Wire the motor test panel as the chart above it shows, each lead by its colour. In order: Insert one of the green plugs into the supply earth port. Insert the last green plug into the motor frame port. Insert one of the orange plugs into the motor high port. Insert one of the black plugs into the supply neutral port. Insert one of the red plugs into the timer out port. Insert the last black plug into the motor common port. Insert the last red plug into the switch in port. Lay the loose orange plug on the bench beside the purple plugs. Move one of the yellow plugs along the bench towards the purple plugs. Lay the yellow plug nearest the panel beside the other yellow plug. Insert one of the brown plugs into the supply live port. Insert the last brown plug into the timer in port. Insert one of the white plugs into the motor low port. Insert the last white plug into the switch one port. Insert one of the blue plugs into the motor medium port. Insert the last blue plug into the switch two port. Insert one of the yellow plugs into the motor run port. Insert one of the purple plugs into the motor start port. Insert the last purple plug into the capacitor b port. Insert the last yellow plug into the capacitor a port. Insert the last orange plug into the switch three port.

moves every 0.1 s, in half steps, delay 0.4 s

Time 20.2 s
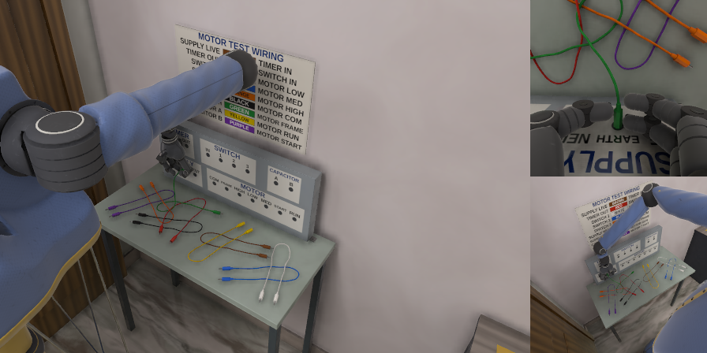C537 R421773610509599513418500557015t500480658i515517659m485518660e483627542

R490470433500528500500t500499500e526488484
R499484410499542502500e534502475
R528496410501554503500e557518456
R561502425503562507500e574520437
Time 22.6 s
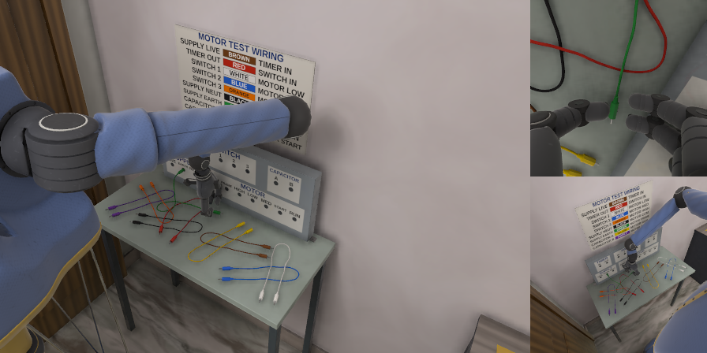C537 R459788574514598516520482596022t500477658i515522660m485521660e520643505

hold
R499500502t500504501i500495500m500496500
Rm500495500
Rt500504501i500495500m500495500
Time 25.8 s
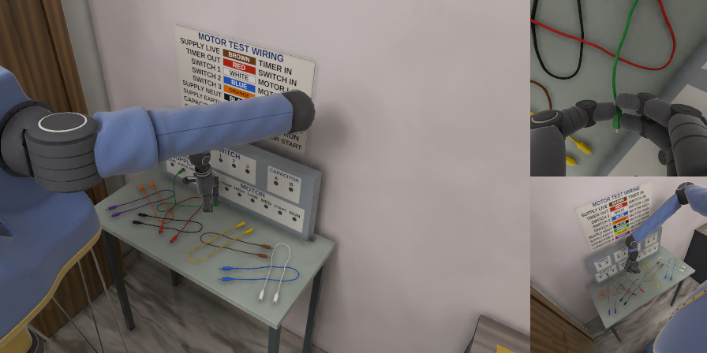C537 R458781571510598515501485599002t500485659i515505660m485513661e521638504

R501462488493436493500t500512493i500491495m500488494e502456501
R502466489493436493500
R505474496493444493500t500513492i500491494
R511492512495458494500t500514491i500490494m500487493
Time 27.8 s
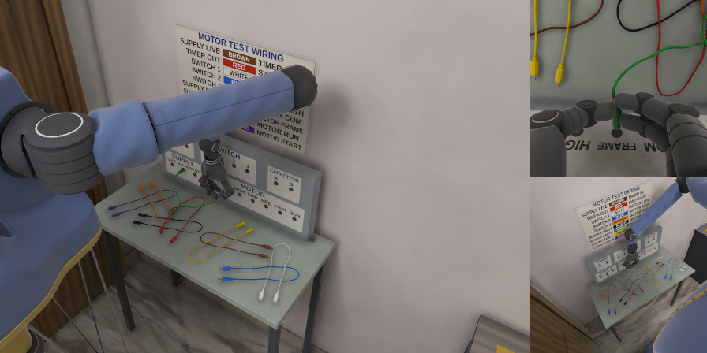C537 R466772576509599513418500557000t500486660i515504660m485512661e521622506

R508498513
R507498515
R510496517
R510496517
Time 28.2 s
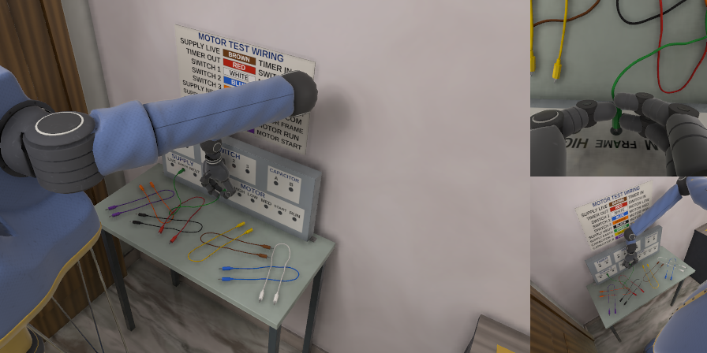C537 R467773578509599513418500557000t500486660i515503660m485512661e522626504

hold
hold
R503496509t500519487i500488491m500483490
R502496504t500510493i500499496m500492494
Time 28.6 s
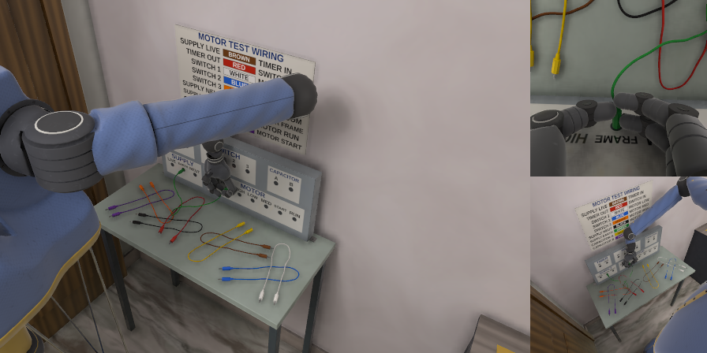C537 R468773579509599512418500557000t500486660i515503660m485512661e522627504

R499498502t500498497i500511499m500503498
R497496501t500494499i500514500m500507499
Rt500493500i500514501m500507500
R497492498t500494501i500508501
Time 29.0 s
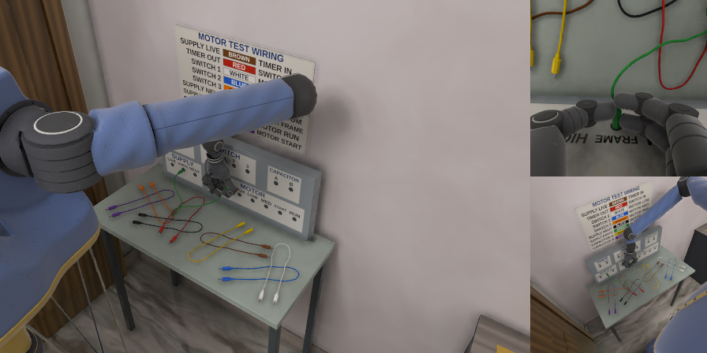C537 R468773579509599513418500557000t500486660i515504660m485512661e522627504

R495480494t500498501
R490464490t500498500i500503500m500503500
R471458482500492500500m500502500
R446462476500482500500e498476506
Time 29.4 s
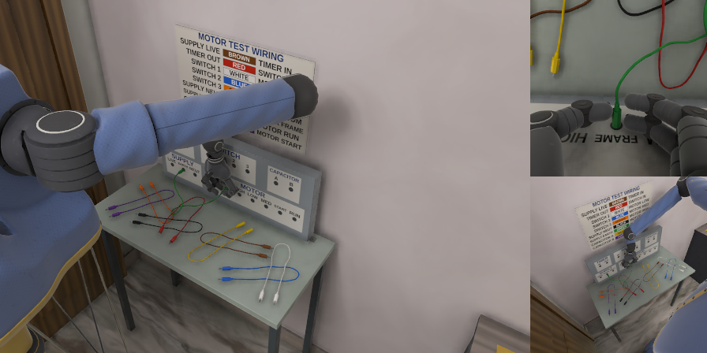C537 R468773580509599513418500557018t500479658i515519660m485519660e522627504

R419474474500470500500e488484521
R395484479499458502500e479494534
R388492504499452502500e465502551
R390494534498450503500e453502565
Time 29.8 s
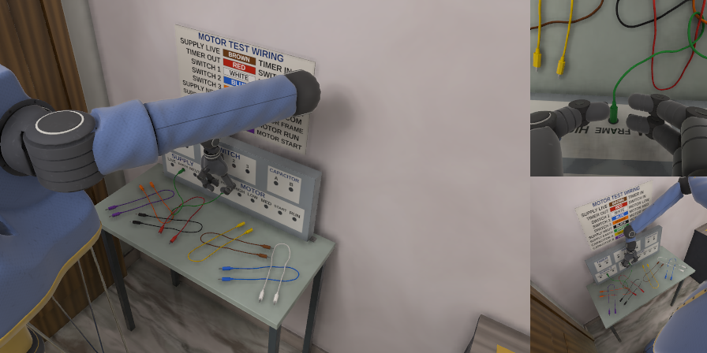C537 R462765576508599514414500551022t500477658i515522660m485521660e523622503

R397496555497452505500e447504568
R403492567498454506500
R407496569498452506500
R407494569497452505500e431498569
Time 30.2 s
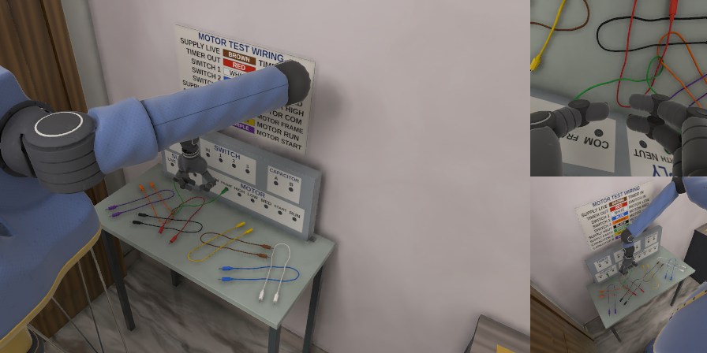C537 R438763577502599515402499518022t500477658i515522660m485521660e514621515

R405494568497454505500e423494571
R405496568498454503500e419500568
R410508564498456503500e417510565
R420522557498462503500
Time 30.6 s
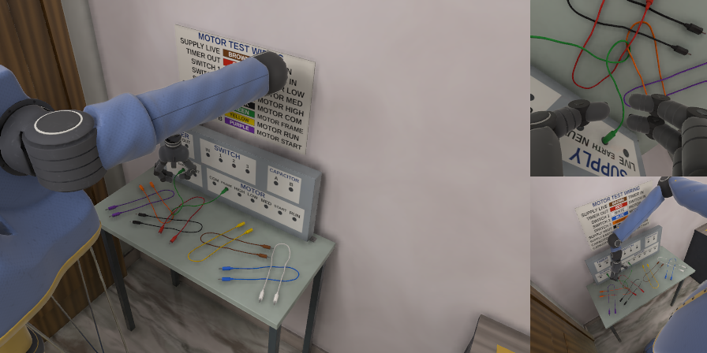C537 R417763592493599511402495482022t500477658i515522660m485521660e499621531

R440546541498472503500
R463564526499482502500
R485574514e463554518
R498572506e477552509
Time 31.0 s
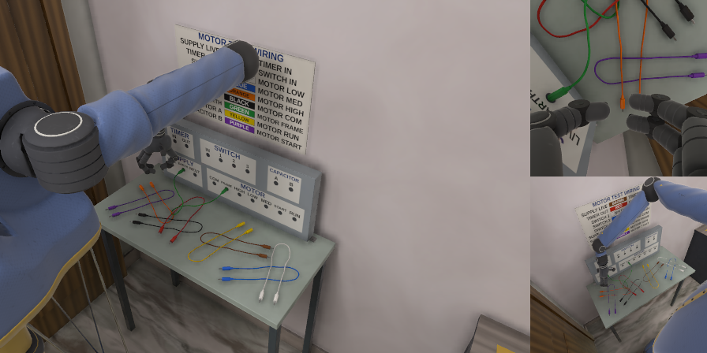C537 R397765606488599505413492451022t500477658i515522660m485521660e479622545

R501556503503500499500e485546504
R500542500e489534502
R498520499
hold
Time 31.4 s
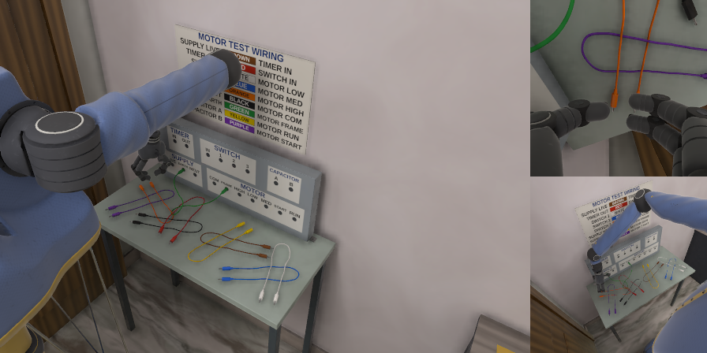C537 R393781611487599502418491444022t500477658i515522660m485521660e470633549

R498496499
hold
hold
hold
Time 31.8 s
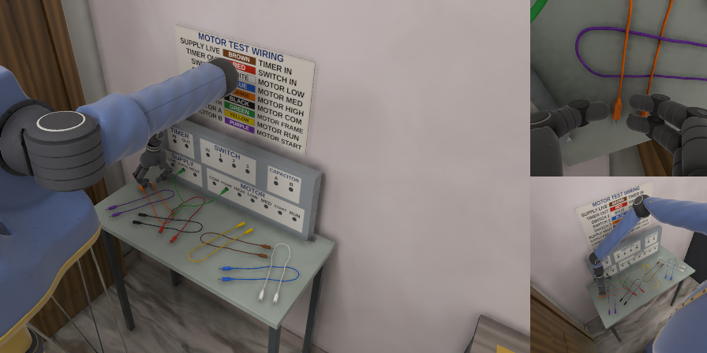C537 R393787611487599503418491443022t500477658i515522660m485521660e469637550

R496512499500506500500
R493524500500512500500
R494528498500510500500
R497522501
R498512499
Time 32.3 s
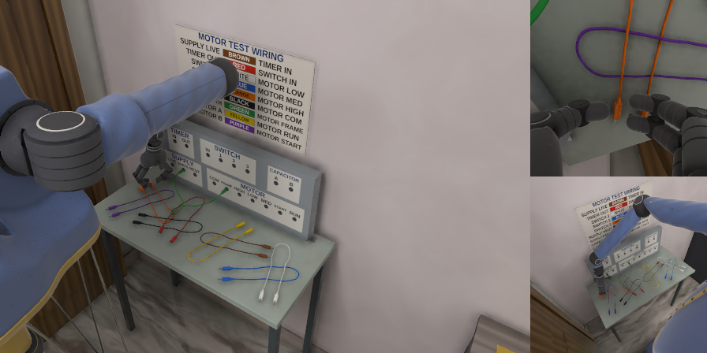C537 R393787611487599503418492444022t500477658i515522660m485521660e469638549

hold
hold
Rt500504501i500496500m500496500
Rt500505501i500495500m500495500
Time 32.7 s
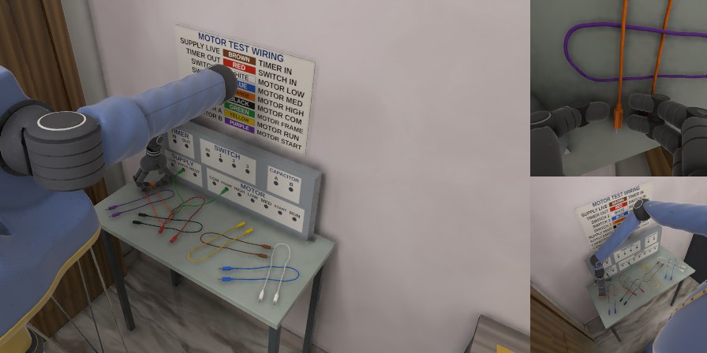C537 R392793611487599504415491449022t500477658i515522660m485521660e468642549

Rm500495500
Rt500503500i500495500m500495500
Rt500503500i500495500m500495500
Ri500495500m500495500
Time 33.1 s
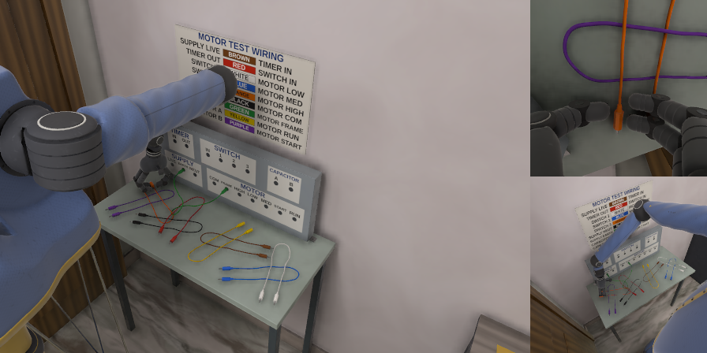C537 R392793611488599504415491448018t500479658i515520660m485520660e468642549

Rt500503500i500495500m500501500
Rt500498500i500495500m500501500
Rt500498500i500495500
Rt500502499i500499499m500497499
